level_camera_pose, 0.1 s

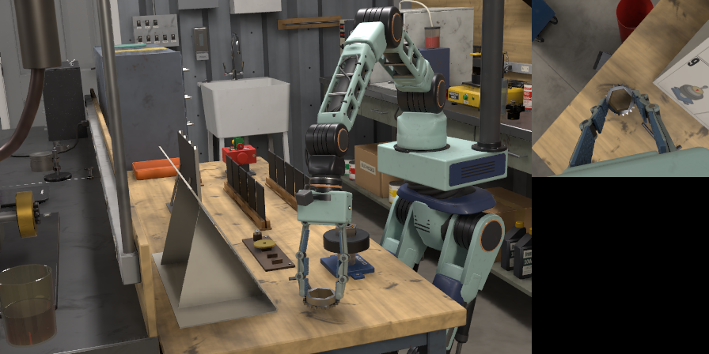R 80 530 1228, -9 95 -30, -95 0 31, 56. Base. Camera 1419, -1 24 97, 100 5 0
R520632557491595470405500531056 B500500500

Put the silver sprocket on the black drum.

R521621560490595471406500534046
